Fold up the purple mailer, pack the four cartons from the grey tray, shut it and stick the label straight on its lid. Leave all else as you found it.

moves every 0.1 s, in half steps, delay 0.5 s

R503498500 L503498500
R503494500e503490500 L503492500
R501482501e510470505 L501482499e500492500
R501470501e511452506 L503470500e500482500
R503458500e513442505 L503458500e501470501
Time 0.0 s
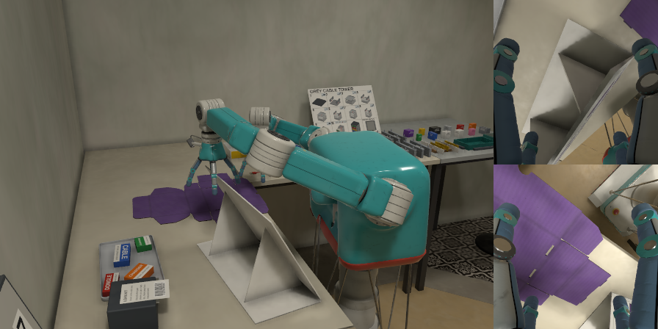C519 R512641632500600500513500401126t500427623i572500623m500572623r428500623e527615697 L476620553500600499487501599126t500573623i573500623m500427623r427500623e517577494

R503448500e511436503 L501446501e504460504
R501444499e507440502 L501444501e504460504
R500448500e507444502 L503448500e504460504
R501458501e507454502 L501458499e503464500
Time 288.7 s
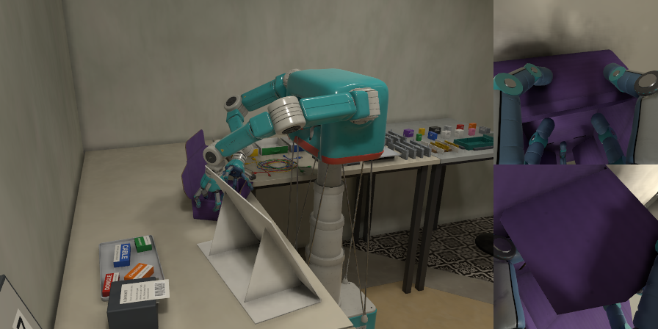C519 R480665653473553420483415449063t500463620i595500609m500540623r410500614e486609763 L468661607485595526415500448076t500546624i541500623m500456623r465500623e531572565

L499498498t500492499i488500499m500512500r512500499
L497500495t500487498i481500497m500520497r519500496
L499500498t500490499i486500498m500514498r513500497
Lt500491499i489500499m500510499r509500499
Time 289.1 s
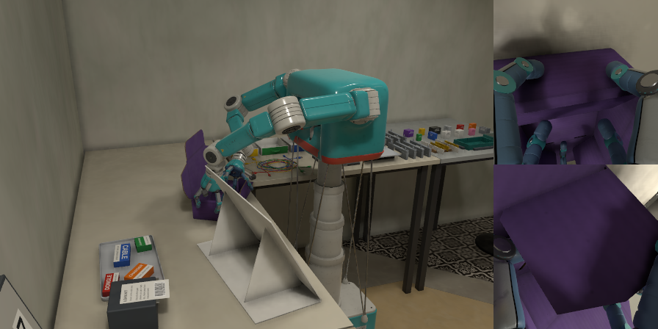C519 R480665653472553420483415449063t500463620i595500609m500540623r410500614e486609763 L468661608485595526415500448080t500546624i548500623m500453623r455500623e531572565

Rr501500501 Li493500500m500502501r503500501
Lt500497500i495501500m500499501r500500501
Rr502500501 L499498504t500499500i497501500m500497501r498500501
L498502501498500501500t500491498i485501496m500508498r508500498
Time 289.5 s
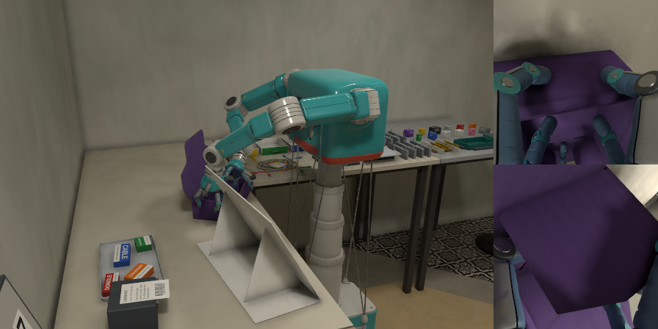C519 R480665653472553420483415449063t500463620i595500609m500540623r410500614e486609763 L468662607485595526415500448059t500538622i537500622m500465622r469500621e531572565

L496510499491498502500t500479493i469501488m500525490r524500489e489490518
L497516497485498502500t500469486i458501476m500539478r536500477
L498518501482498503500i462501477m500532480r529500480
L500518506484496504500t500485492i472500482m500516490r518500488
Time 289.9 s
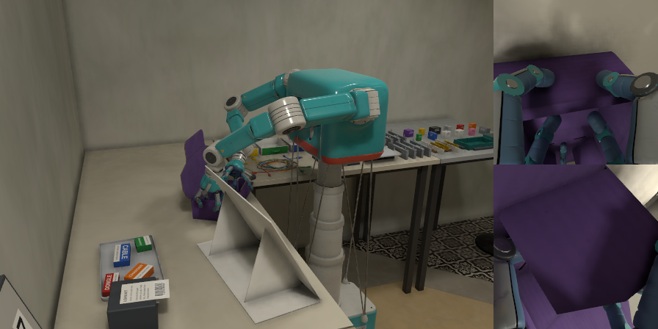C519 R480665653472553420483415449063t500463620i595500609m500540623r410500614e486609763 L468662607485595526415500448054t500535622i536500623m500468622r472500621e531572565

L500518506487496503500t500481490i468500479m500519489r522500487
L501524504489498501500
L499530502491498502500
L498534499494498500500i468500479r521500485
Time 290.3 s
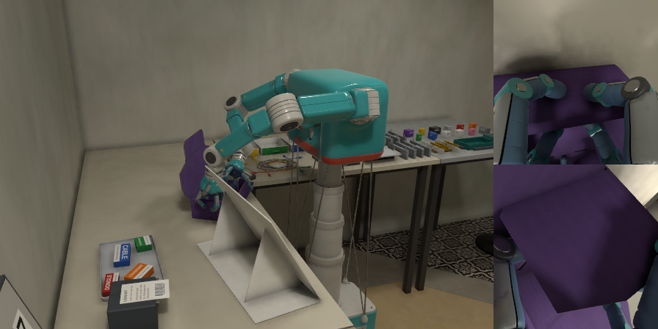C519 R480665653472554420483416449063t500463620i595500610m500540623r411500614e486609763 L467664604482597515416493447012t500517617i520500618m500492612r492500613e528569569

L499538498m500519487r522500484
L499540498501500496500
L499542496
hold
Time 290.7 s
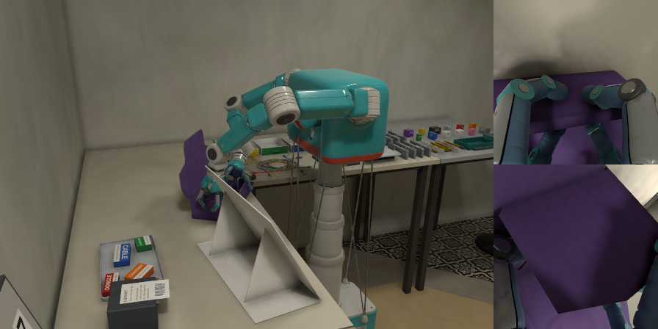C519 R480665653472553420483415450063t500463620i594500610m500540623r411500614e486609762 L467665604478598505417485446011t500517618i519500618m500492614r492500615e526566574

L498540493
hold
L498538493
L498536493
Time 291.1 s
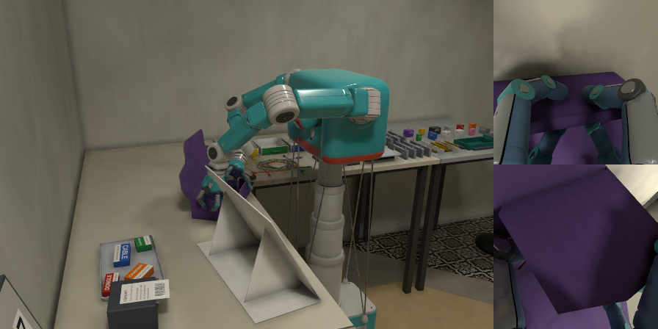C519 R480665653471553420483415450064t500463620i594500610m500540623r411500614e486609762 L467665604478597504418484446011t500517618i519500618m500492614r492500615e526566575

L498534493
L498532493
hold
L493532496501502498500
L486534498501506498500
L477534500501510496500
Rr502500501 L474534503501510496500
Rr503500502 L476534506501510498500
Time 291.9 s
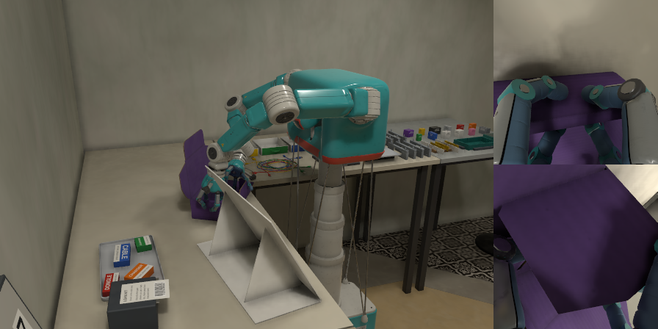C519 R480665653471553420483415450064t500463620i594500610m500540623r411500614e486609762 L467665604478598504417484446011t500517618i519500618m500492614r492500615e526566574

Rr504500503 L475534508501512498500
Rr505500503 L476534510501512498500
Ri498500502 L478532511501512498500
Ri497500503r504500502 L485532510501510496500i469500478m500520485r522500482
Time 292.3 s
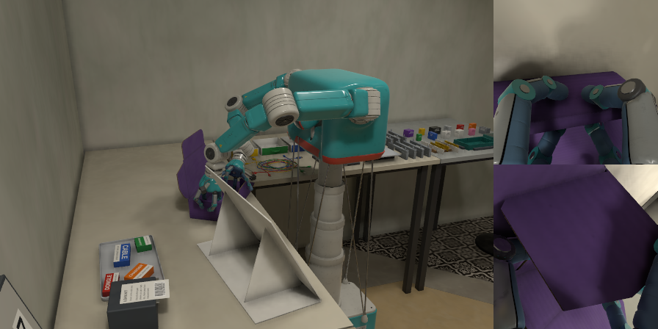C519 R480665653471553420483415450064t500463620i594500610m500540623r409500613e486610762 L464665605479598505414484451011t500517618i519500618m500492614r492500615e526569575

hold
hold
hold
hold
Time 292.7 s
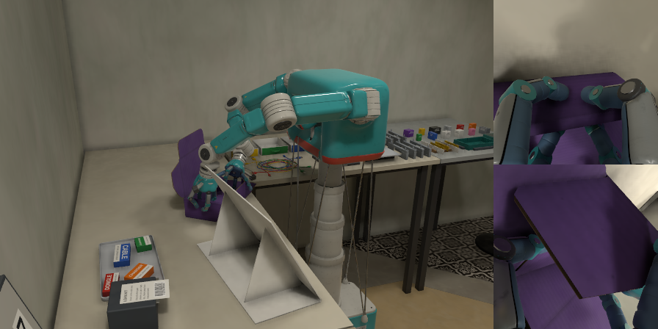C519 R480665653471553420482415450064t500463620i593500611m500540623r408500612e486610763 L459665606479598506411483458011t500516617i518500619m500492615r492500616e525573577

R500512500t500486502i505500496m500498500r499500499 L498520501
R498508499t500501503i512500489m500495500 L500510500502500499500t500485492i473500483m500516489r518500487e499498502
R497506497501500498500m500495500r499500499 L500502500t500495500i487500495m500502500r503500499
R493504494500502500500t500502502i509500491m500494500 L500498500t500506505i503500503m500487507r487500506
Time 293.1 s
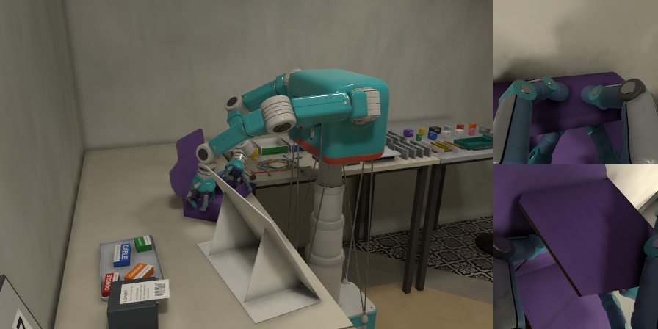C519 R480665653471553420482415450064t500463620i592500613m500540623r408500611e486610763 L459665606480598507410484460011t500516617i518500619m500492615r492500615e524574577

R491500493500504500500t500503501m500494500 Lt500509505i508500504m500483508r483500507
R491498493500504500500t500504501m500494500 L503500505t500510504i510500504m500481507r481500507
R495498495m500494500 Lt500508503i508500503m500485504r487500504
R497498495t500505500m500494500 L504502501i505500502m500490502r496500501
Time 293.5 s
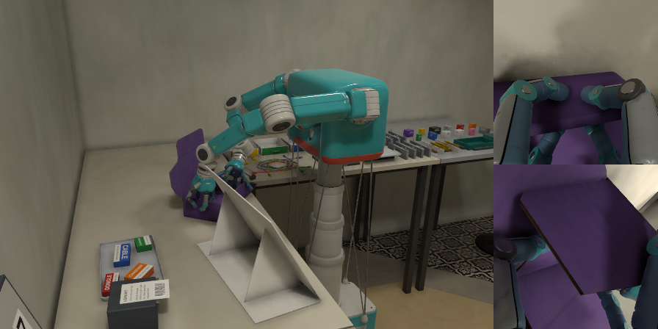C519 R480665653471554421482416450059t500465622i597500608m500538623r407500610e486609763 L459665606480598508410485459011t500516618i518500619m500492615r492500616e525573577

R499498496t500506500m500494500 L502504501r501500500
R499500496t500506500m500494500 L501506502m500498500r502500499
Rt500505500m500494500 L501506502t500499499i499500499m500501500
Rt500505500m500494500 L502506501t500498499i498500499m500503500
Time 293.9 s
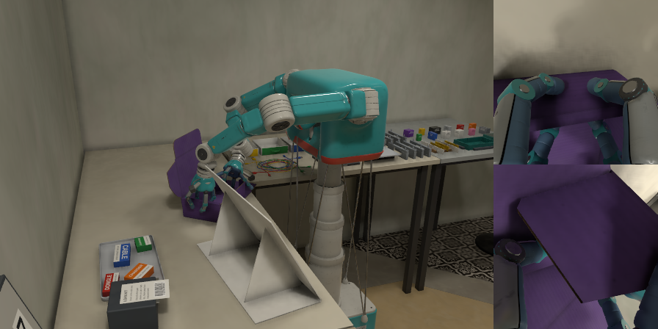C519 R478665652469554421480416450047t500469623i604500601m500530623r407500610e486610761 L458665606480598508410485459040t500527624i526500624m500473624r474500624e524572577

Rt500505500m500494500 L502506501t500497499i497500499m500504500
Rt500505500m500494500 L501506502t500496499i496500499m500504499r502500500
Rt500505500m500494500 Lt500492498i490500497m500510497r507500498
Rt500505500m500494500 Lt500489496i484500494m500515494r513500495
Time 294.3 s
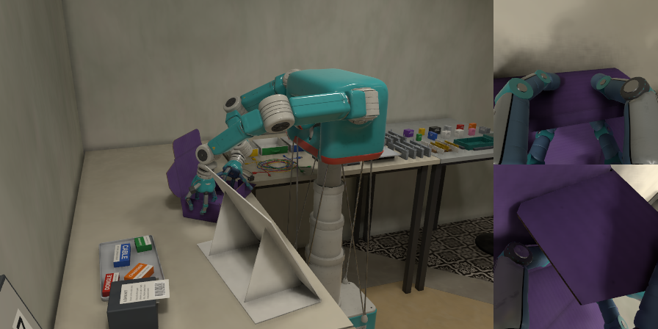C519 R478665651469553421480416450034t500476623i604500601m500523624r407500610e486610761 L459666607480598508410485459048t500529625i529500625m500468624r474500623e524573577

Rt500505500m500494500 Lt500489496
Rt500505500m500493500 Lt500494497i490500496m500504498r505500498
R502498499t500505500m500493499 L503496505500500500500t500498499i496501499m500495502r498501501
Rt500505500m500493499 L503496505i498501500m500492503r496501502
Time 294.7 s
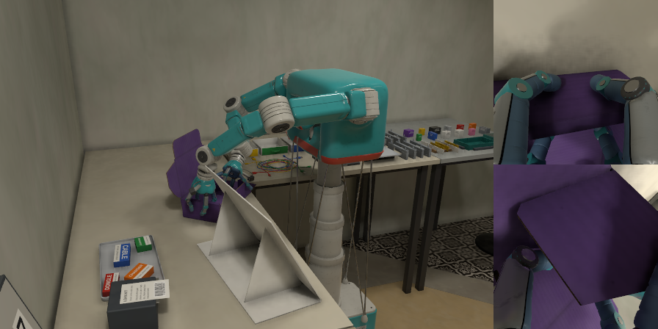C519 R478665651469553421480415450021t500482623i604500601m500517624r407500610e486610761 L459667606480598508410485459042t500527624i527500624m500472624r476500623e524574578

R502498499500500500500t500505500m500493499 Lt500501500i499501500m500496501r495501502
Rt500505500 Li500501500m500498500r496501501
Rt500505500 Lt500501500i500501500m500499500r497501501
Rt500506497i495500506m500491495r508500506 Lt500499500i499501499r500501500
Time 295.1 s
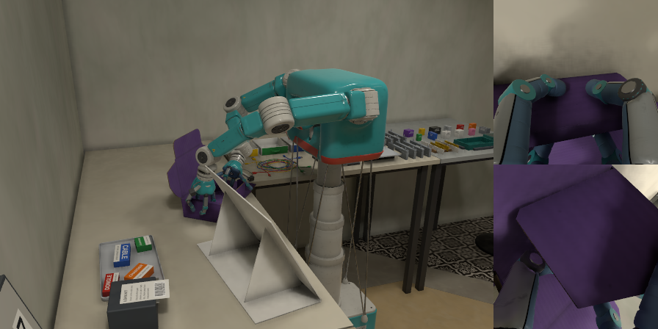C519 R477666651469554421480416450008t500488623i604500601m500510624r407500610e486610761 L459667606480598507410485459029t500523622i522500622m500480620r483500620e524574578

Rt500505496 Lt500496499i495501498m500505499r504500499
Rt500504497i496500504m500493496r507500504 Lt500494498i492501497m500508497r507500497
Rm500494497 Li492501498m500507498r506500498
Rt500504498 Lt500496499i494501499m500503499r503500499
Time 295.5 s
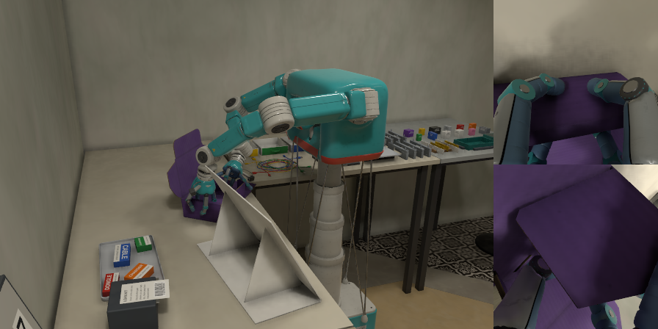C519 R478665651469553421480415450000t500493624i604500601m500505624r407500610e486610761 L459667606480598507410485459035t500525622i524500623m500476622r479500622e524574578

Lt500498500i497502499m500498501r498500501
Lt500499500i498502499m500496501r497500501
Rt500503498m500495497r503500502 Lt500499500i499502500m500496501r496500501
Lt501500500i499501500
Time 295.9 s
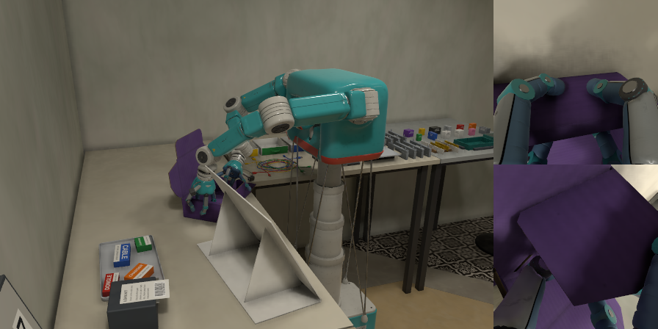C519 R478665651469553421480415450000t500494623i599500606m500504623r411500612e486610761 L459667606480598507410485459030t500523622i523500622m500480621r482500621e524574578

Li500501500m500498501
Li499501500m500498501r498500501
Li500501500
hold
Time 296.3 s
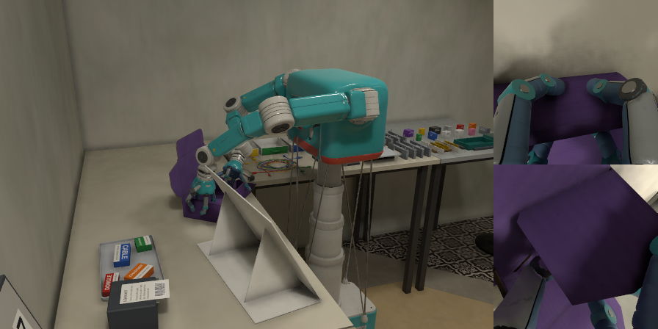C519 R478665651469553421480415450000t500494623i598500607m500504623r411500612e486610761 L459667606480598507410485459033t500524623i524500622m500477621r480500621e524574578

Rt500503498 Lt500501500
hold
hold
Rm500496497 Lt500498500i498500500m500501500r501500500
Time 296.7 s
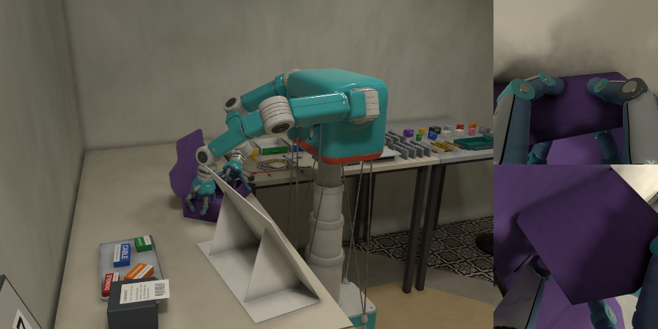C519 R478665651469553421480415450000t500493623i598500607m500503623r411500612e486610761 L459667606480598507410485459036t500524623i524500623m500475622r478500622e524574578

Lt500497499i496500499m500503499r503500499
Lt500496499m500504499
Rm500496498 Lt500498499m500503499r502500499
Lt500499500i498501500m500501500r499500500
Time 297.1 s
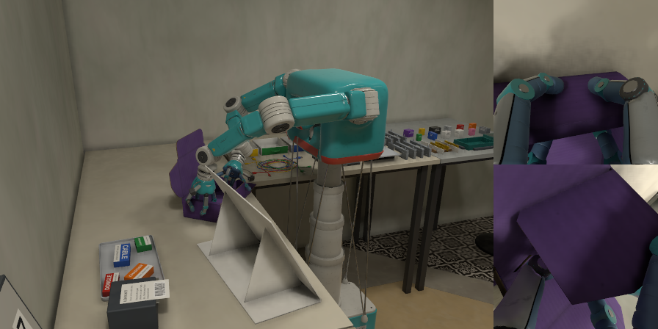C519 R478665651469553421480415450000t500493623i598500607m500503623r411500612e486610761 L459667606480598507410485459037t500526623i525500623m500475622r477500622e524574578

Rt500502498 Lr499500500
Rm500496498 Li499501500m500499500
Rt500502499
Lt500499500r499500501
Li499500500
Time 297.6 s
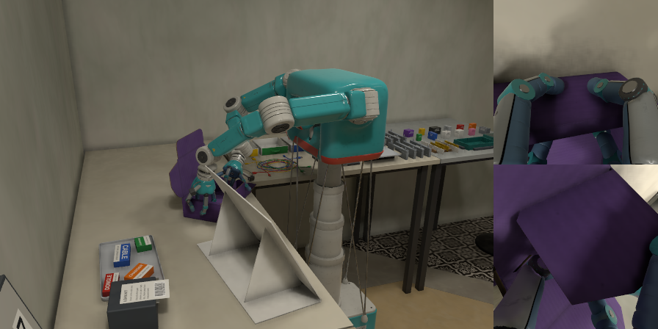C519 R478665651469553421480415450000t500493623i598500607m500504622r411500612e486610761 L459667606480598507410485459035t500525623i524500623m500476622r479500622e524574578

hold
Lm500499500r499500500
hold
hold
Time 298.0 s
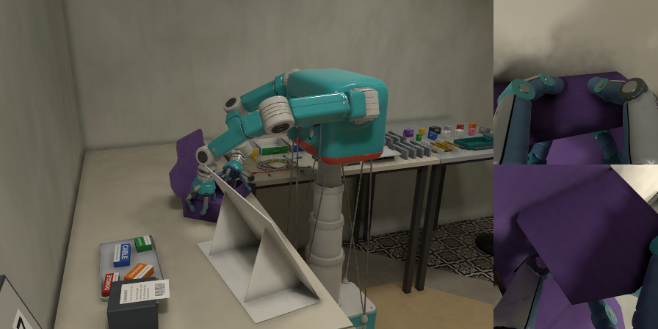C519 R478665651469553421480415450000t500493623i598500607m500503622r411500612e486610761 L459667606480598507410485459037t500525623i525500623m500475622r478500622e524574578

hold
Li500500499
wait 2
Lt500500499i499500500
Lt500499499m500501500r501500500
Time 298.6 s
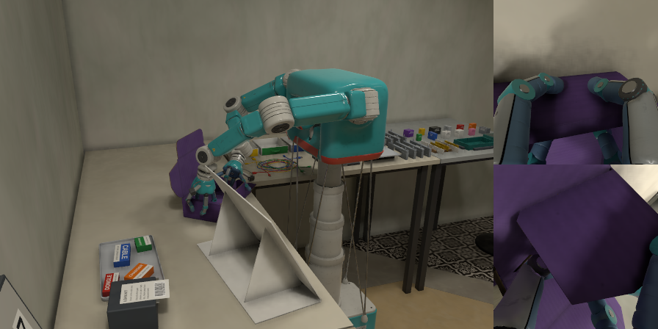C519 R478665651469553421480415450000t500493623i598500607m500503622r411500612e486610761 L459667606480598507410485459038t500525623i525500623m500474622r476500623e524574578

Lt500498499i497500499m500503499r502500499
Lt500495499i494500498m500507498r506500498
Lt500493498i490500497m500510497r509500497
hold
Lt500496498i494500498m500503499r502500499
Lt500498499i497500499m500498501r498500500
Lt500499500i498501500m500495502r496501501
Li499501500r496501502
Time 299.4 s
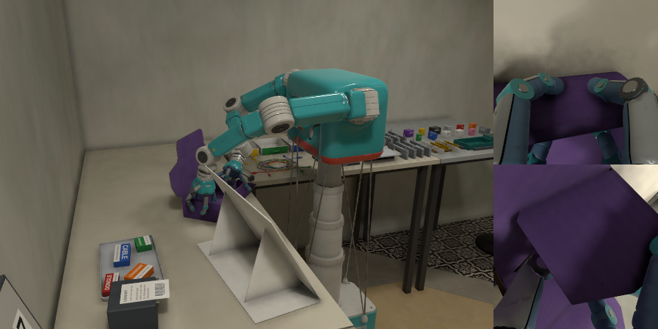C519 R478665651469553421480415450000t500493623i598500607m500503622r411500612e486610761 L459667606480598507410485459033t500524623i524500622m500478621r480500621e524574578

Lt500499500i499501500
Lt500499500i499501500m500498501r498500501
hold
Lt500500499i499500500m500498500r499500500
